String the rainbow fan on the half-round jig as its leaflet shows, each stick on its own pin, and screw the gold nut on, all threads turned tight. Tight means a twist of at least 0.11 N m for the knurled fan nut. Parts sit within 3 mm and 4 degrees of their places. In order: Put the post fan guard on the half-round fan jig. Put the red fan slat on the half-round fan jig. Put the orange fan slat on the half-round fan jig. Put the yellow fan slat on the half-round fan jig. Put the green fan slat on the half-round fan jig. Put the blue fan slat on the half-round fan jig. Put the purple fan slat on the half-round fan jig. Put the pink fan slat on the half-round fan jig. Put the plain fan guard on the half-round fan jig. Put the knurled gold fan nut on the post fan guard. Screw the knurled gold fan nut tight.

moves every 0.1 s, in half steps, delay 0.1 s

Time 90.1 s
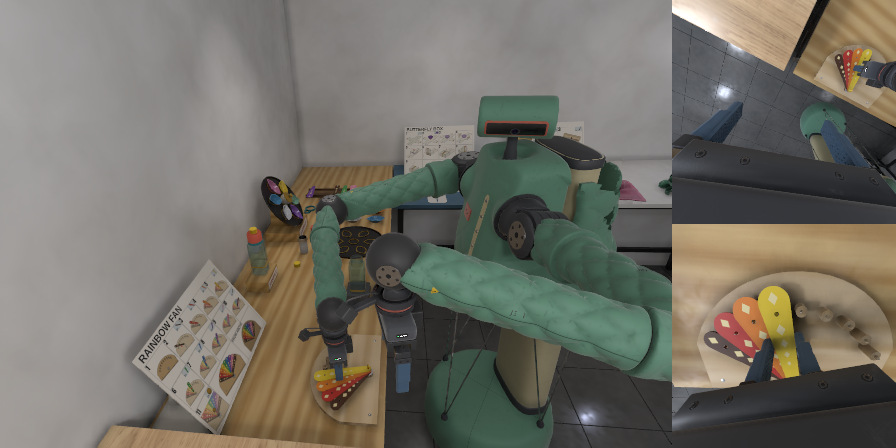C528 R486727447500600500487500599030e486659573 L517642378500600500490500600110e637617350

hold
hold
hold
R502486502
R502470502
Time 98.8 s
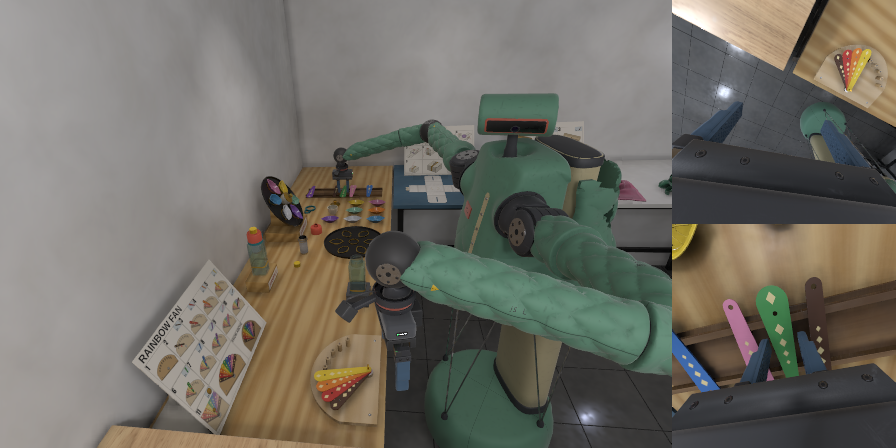C528 R493731773500600500401500513038e610641739 L517642379500600500490500600110e636617350

hold
R502496498500500500496
hold
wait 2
R500494498500500500496
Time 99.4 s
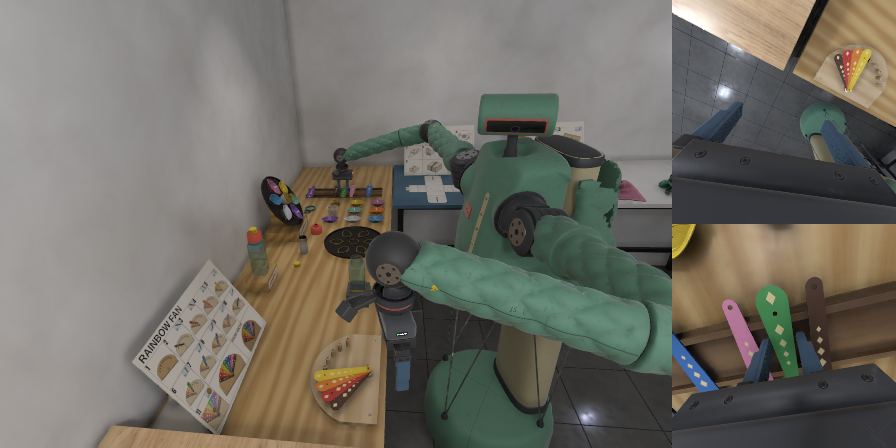C528 R493731773500600500401500513034e610641739 L517642379500600500490500600110e636617350

hold
R502496498500500500496
R502496498
hold
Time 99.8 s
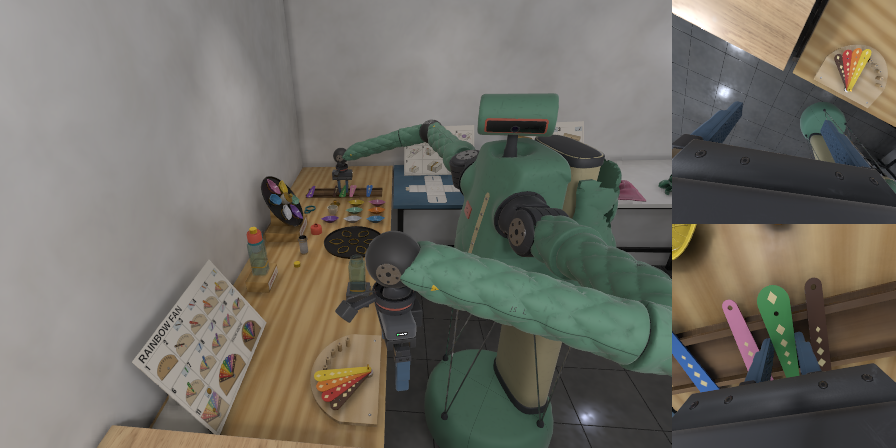C528 R493731773500600500401500513030e610641739 L517642379500600500490500600110e636617350

R502490498
R502484498
R502476498
R500470498
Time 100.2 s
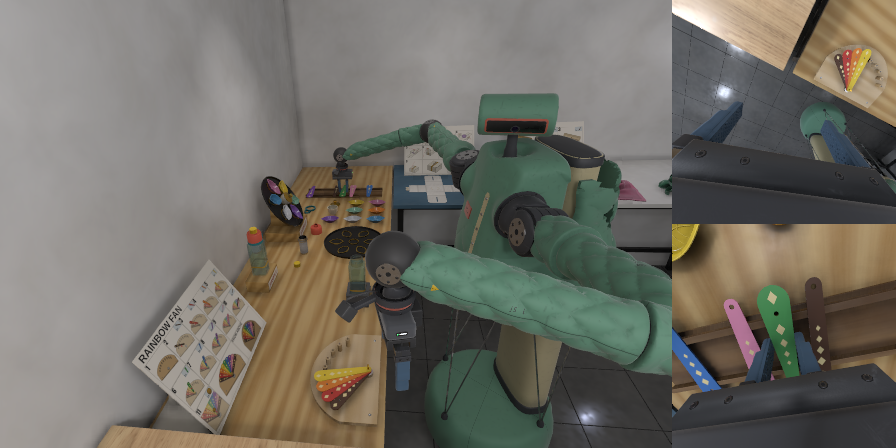C528 R493730773500600500401500513030e610641739 L517642379500600500490500600110e636617350

R500468498e502506502
R502470498
R502476498
R502482498
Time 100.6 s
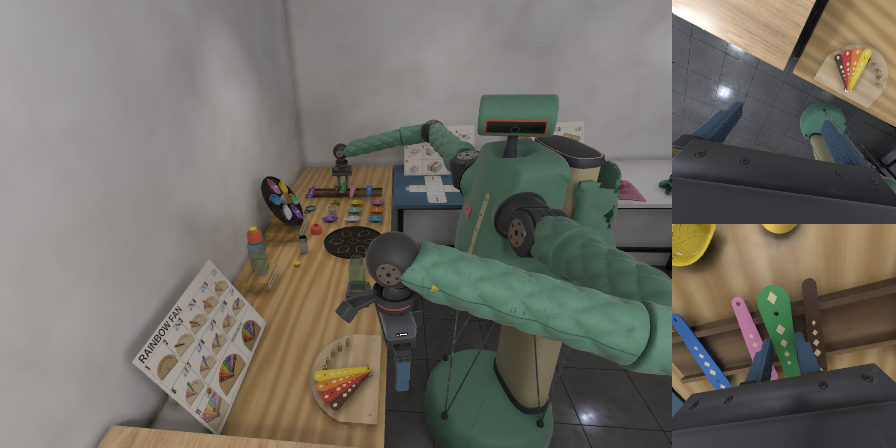C528 R493724773500600500401500513030e612641739 L517642379500600500490500600110e636617350

hold
R500494498
hold
hold
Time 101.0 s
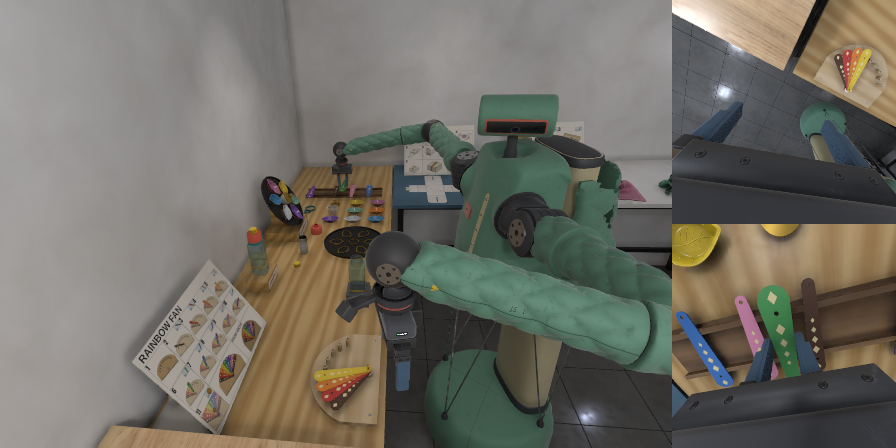C528 R493722773500600500401500513030e612641739 L517642379500600500490500600110e636617350

R501480494500498500500
R500466484500494500500
R495456460500488500500
R490454436500482500500
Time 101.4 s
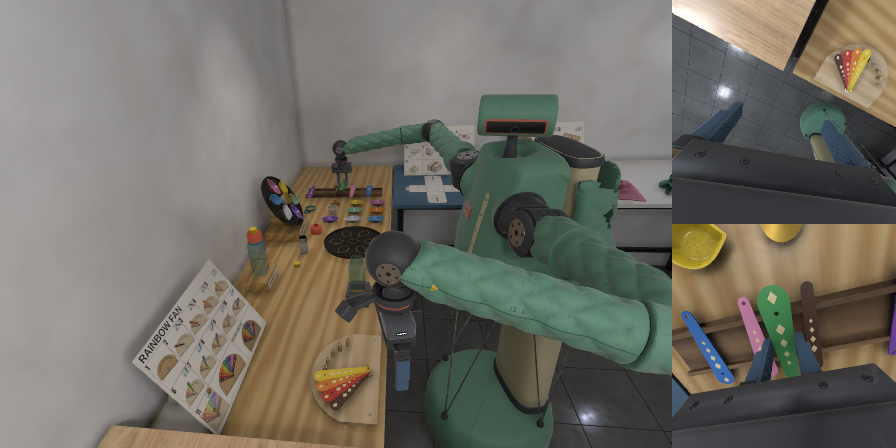C528 R493719772500600500401500511030e613641739 L517642379500600500490500600110e636617350

R485450411500474500500
R483452392500468500500
R482454381500464500500e489506502
R482458381498462500500
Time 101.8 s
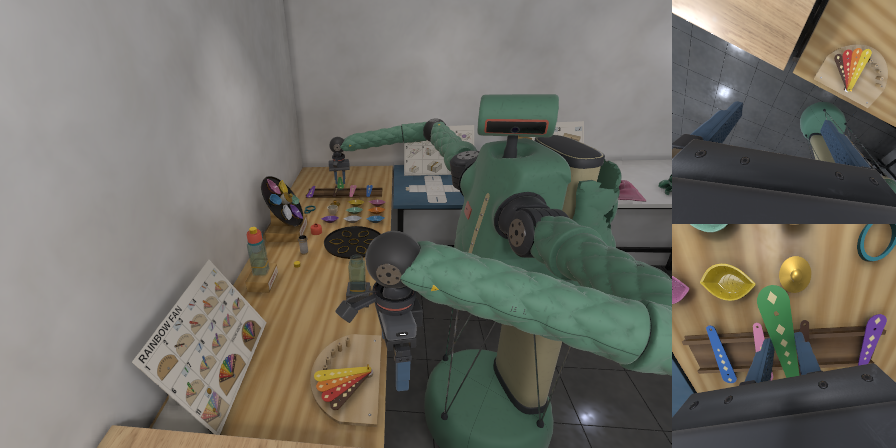C528 R489709753500600501400500493030e614640739 L517642379500600500490500600110e636617350

R484460381498458500500
R485462378498454500500
R484464380500454500500
R487466378500452500500
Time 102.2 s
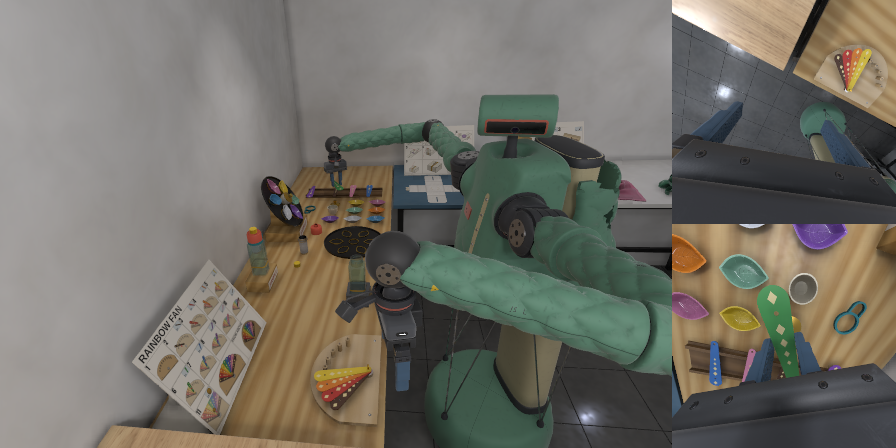C528 R485701728500600500407500462030e611640739 L517642379500600500490500600110e636617350

R490468379498450500500
R491470375498446500500
R495474378498446500500
R496476374498444500500
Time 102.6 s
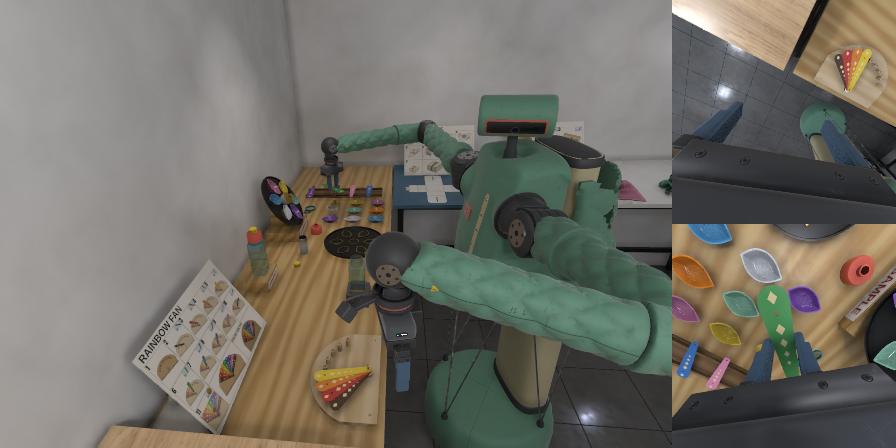C528 R482695701500600501428500430030e602641738 L517642379500600500490500600110e636617350

R498480374500442500500
R498484374500442500500e427502486
R497490376498440500500e422498482 Le498486502
R498494374498438500500e417500479
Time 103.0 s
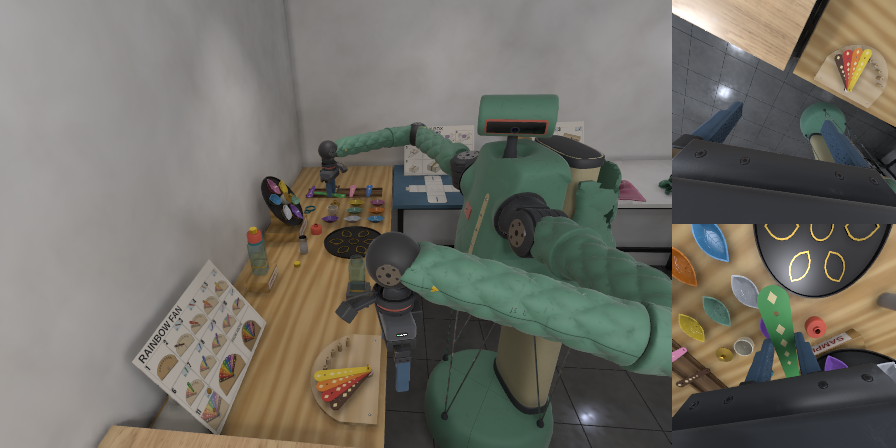C528 R480691674500600501464501407030e590642736 L517642379500600500490500600110e636617350

R499500370500436500500e405504474
R497504370500436500500
R493508377498438500500
R493512377498436500500
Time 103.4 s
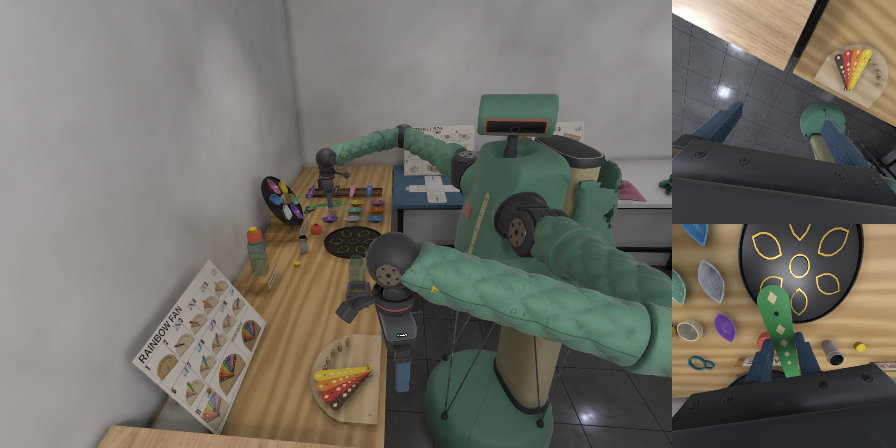C528 R479691646500600501511501401030e571642731 L517642378500600500490500600110e637617350

R495512378500436500500e398506452
R495512376500436500500e394506443
R495510376498436500500e394508435
R498512374498434500500e395512429
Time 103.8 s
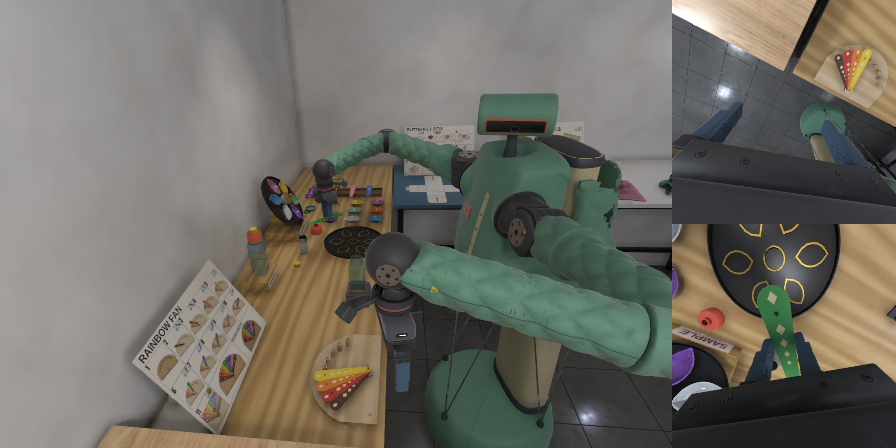C528 R477694619500600501556501417030e550644721 L517642378500600500490500600110e637617350

R499506379498436502500e402510427
R501504377498436502500e403508421
R505500378500438500500
R507496377500438500500
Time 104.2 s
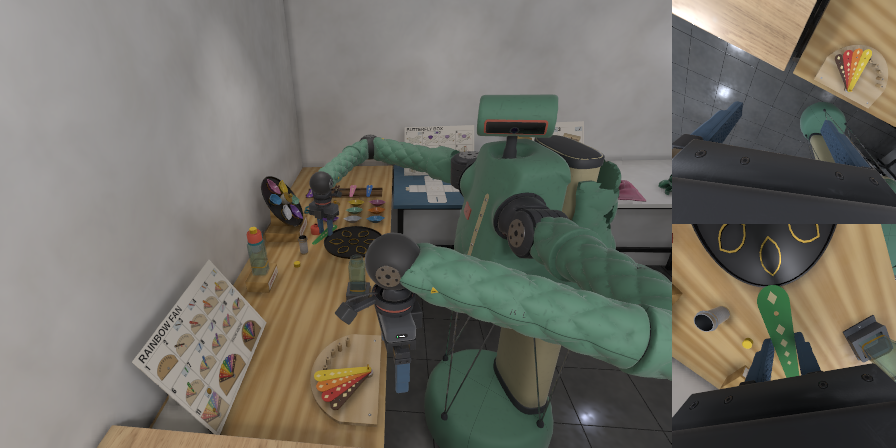C528 R476697591500600500589500455030e528645706 L517642378500600500490500600110e637618350

R510496375498436500500
R511500379498440500500
R512500376498440500500e421502388
R513500380500442502500
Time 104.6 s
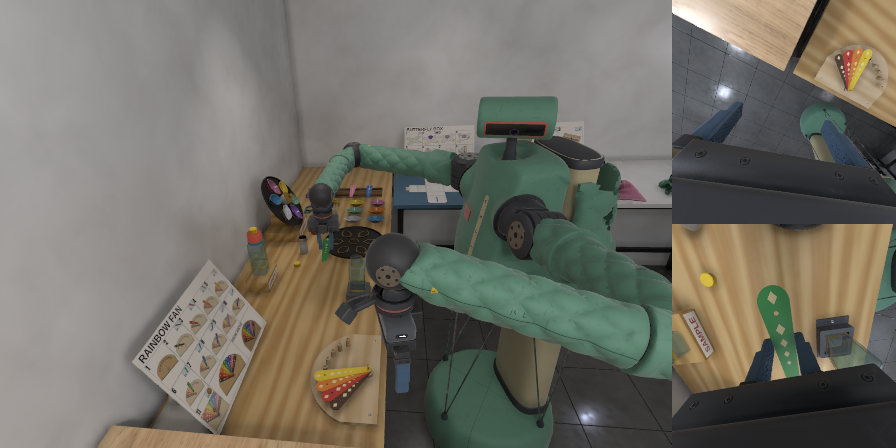C528 R477697563500600500600500501030e509647685 L517642378500600500490500600110e637618350

R513504380500442502500
R511510379498444500500
R509510379498446500500
R510512381498448500500e454508375
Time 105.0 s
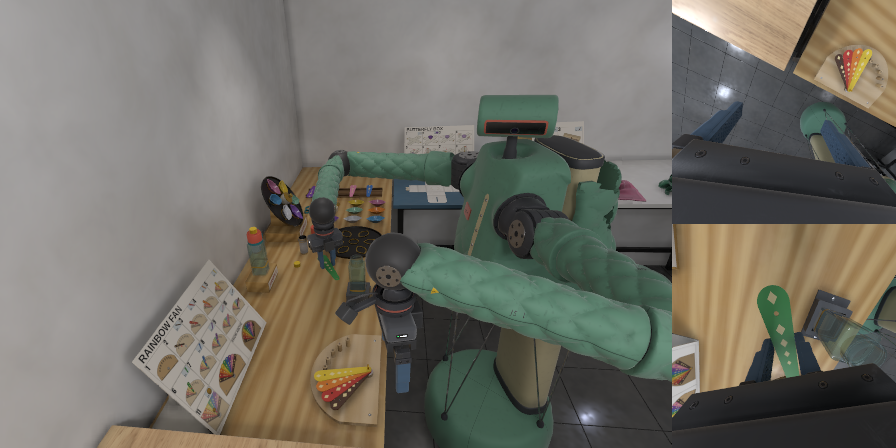C528 R479698536500600501590499544030e494647661 L517642378500600500490500600110e637618350

R511516377500448500500e459508372
R510516381498450502500e468510378
R511518377498452502500
R508518383500456502500
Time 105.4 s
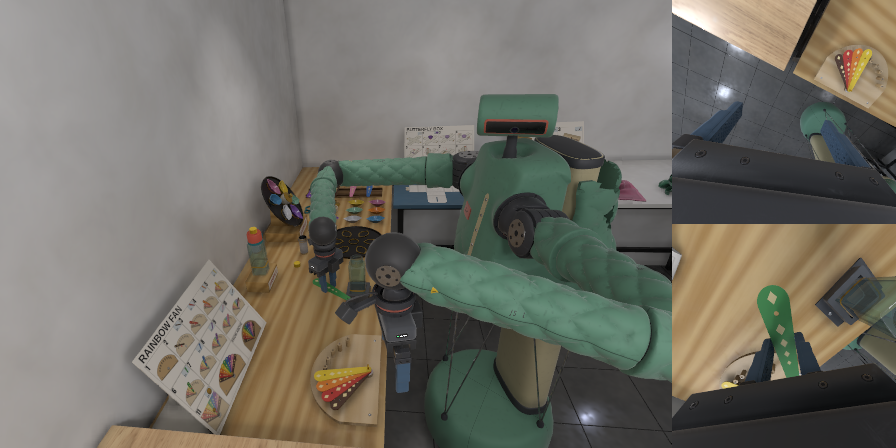C528 R480702508501600501565499576030e485648634 L517642378500600500490500600110e637617350

R509522379500456500500
R508524381498460500500
R507522389498466502500
R507522397498468502500
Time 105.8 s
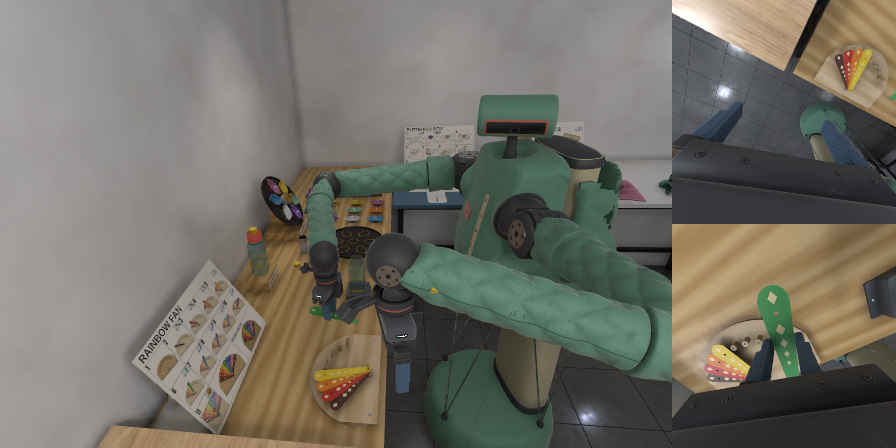C528 R481707482501600501538499593030e482651608 L517642378500600500490500600110e637617350

R505518413498474502500
R503516431500482502500
R504514448500486502500
R503514458498490500500
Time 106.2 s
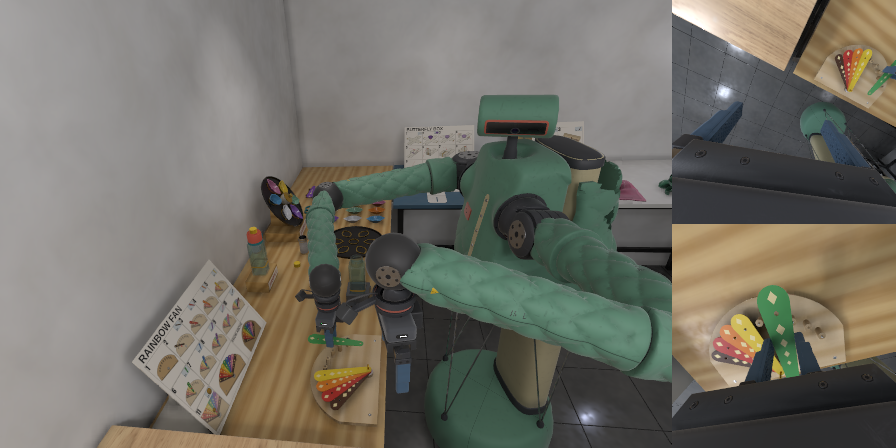C528 R482712461500600501519499598030e483653588 L517642378500600500490500600110e637617350

R502516472498494500500
R501518486500496500500
R503518495
R502516498
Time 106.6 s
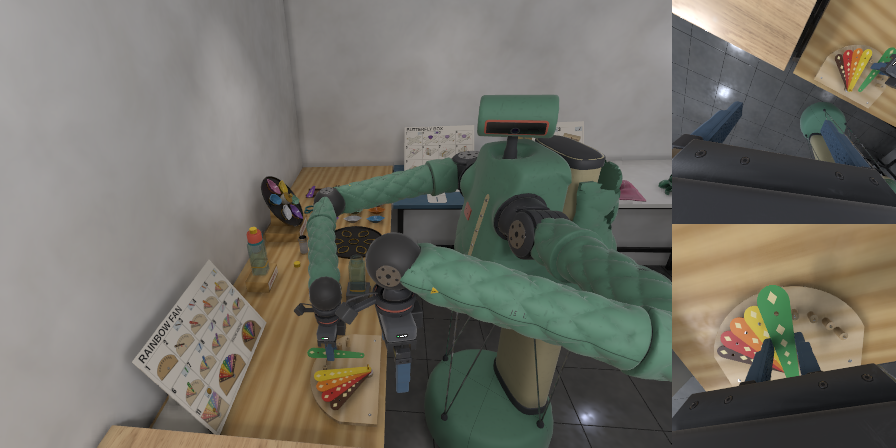C528 R482717454500600501513499599030e484655581 L517642378500600500490500600110e637617350

R502512502
R501508504
R502504502
R502502502
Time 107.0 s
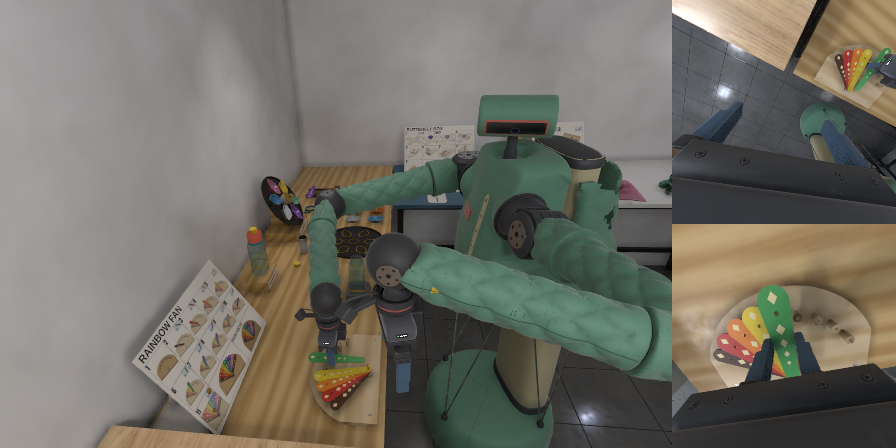C528 R482720454500600501512499599030e485657580 L517642378500600500490500600110e637617350

hold
hold
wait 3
R503498505
hold
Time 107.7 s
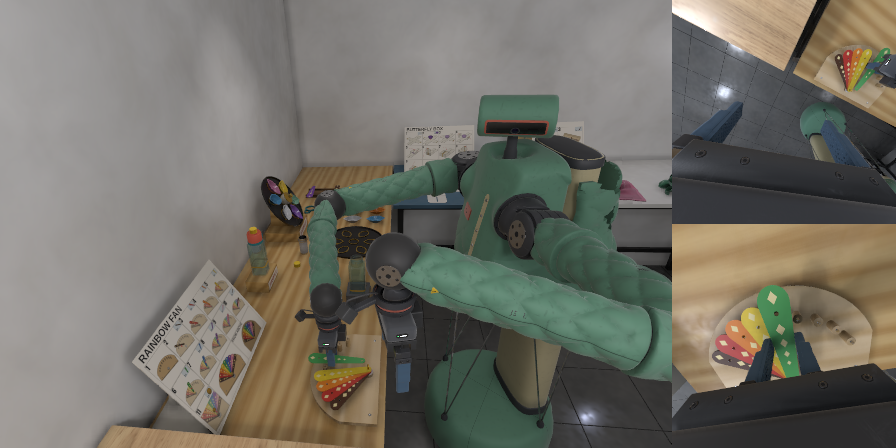C528 R482721454500600501512499599030e485657580 L517642378500600500490500600110e637617350

hold
R502496502
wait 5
R506496499
R511496496498498502500
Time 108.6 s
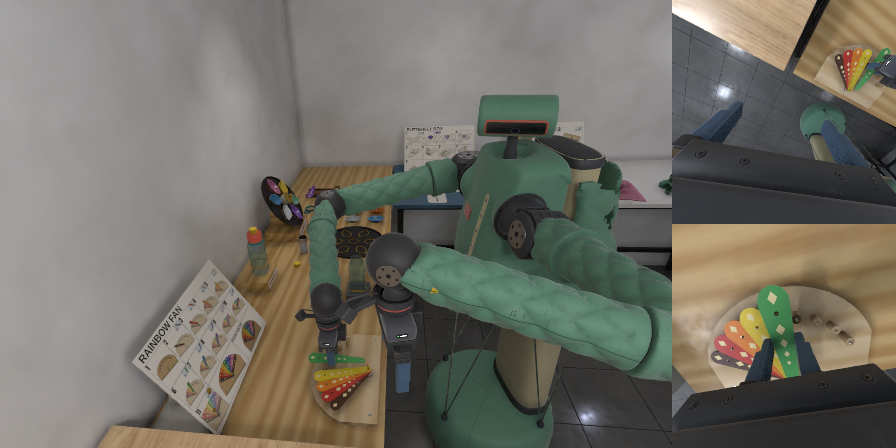C528 R482721454500600501513499599030e485657581 L517642378500600500490500600110e637617350

R515498495
R518498494
R518500494
R513502497
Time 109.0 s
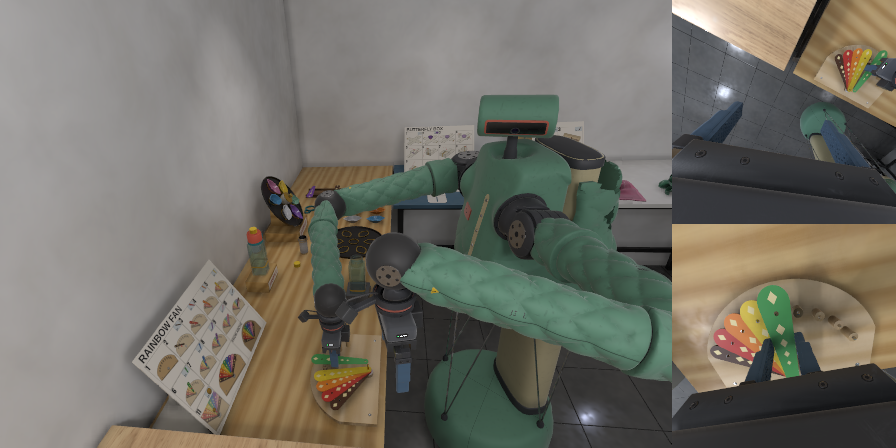C528 R485721453500600500512500599030e485657580 L517642378500600500490500600110e637617350

R506502499
R502502502
R502502502
R502502502
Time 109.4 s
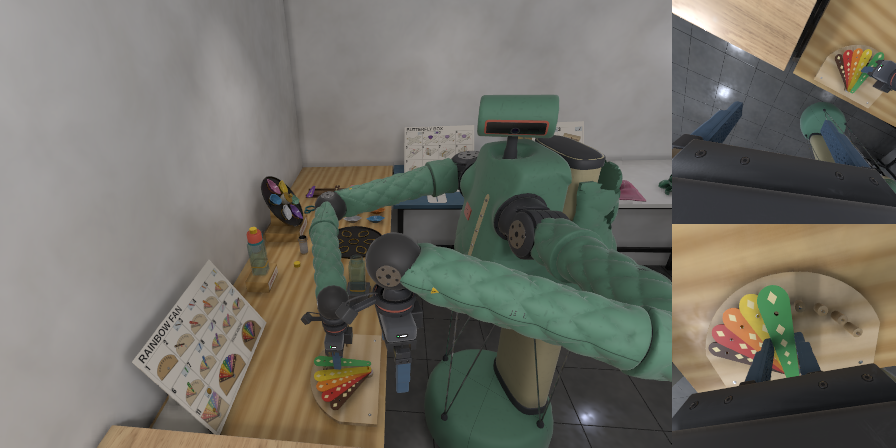C528 R486722452500600500512500599030e485658579 L517642378500600500490500600110e637617350

R502502502
R502502502
R502502502
R502502502
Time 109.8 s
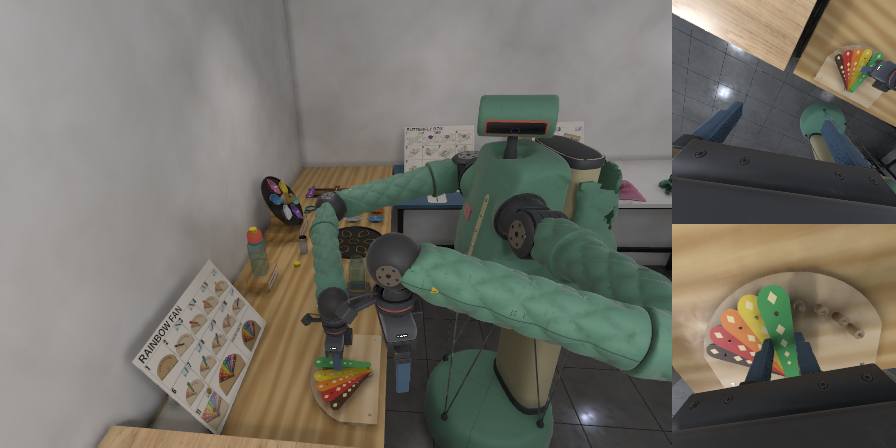C528 R486723452500600500512500599030e485659579 L517642378500600500490500600110e637617350

hold
hold
hold
R503500503
R503506503
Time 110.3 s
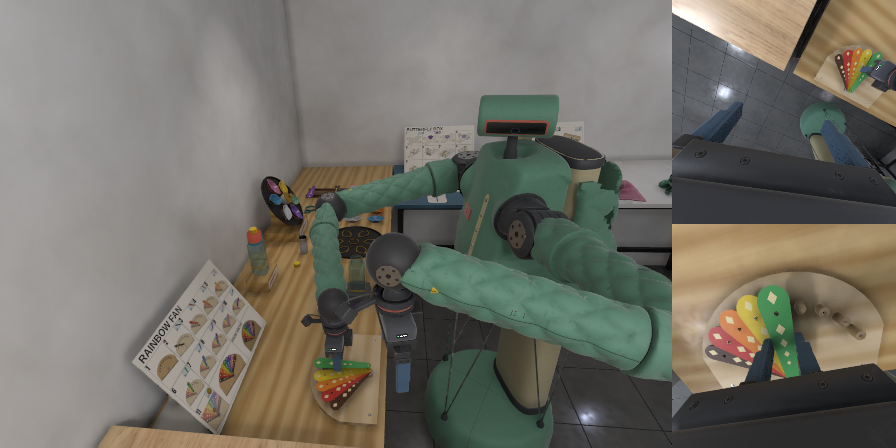C528 R486724452500600500512500599030e485659579 L517642378500600500490500600110e637617350

R502508500
R502504500
R502502502
R502504502
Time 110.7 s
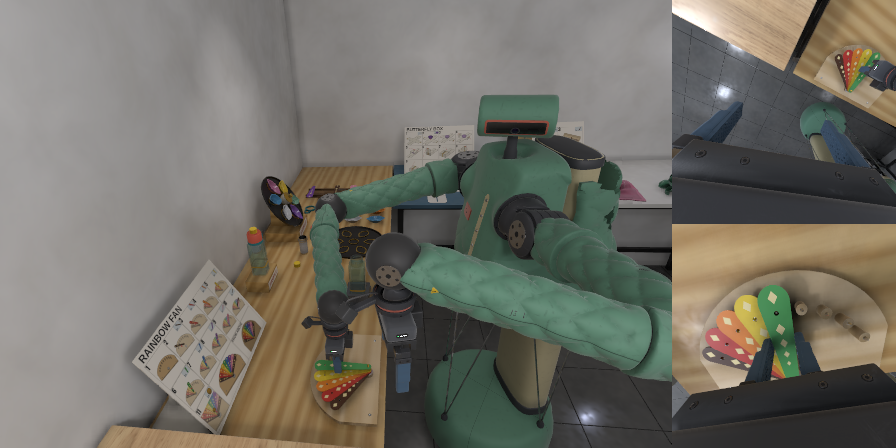C528 R487726452500600500512500599030e485660579 L517642378500600500490500600110e637617350

hold
R502500502500500500510
R502500502500500500508
hold
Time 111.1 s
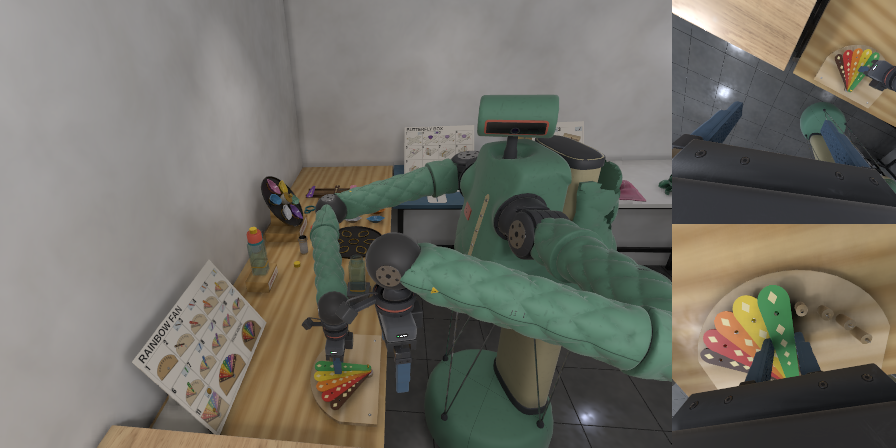C528 R487727452500600500512500599030e485661579 L517642378500600500490500600110e637617350

hold
hold
hold
R502484502
R502470502
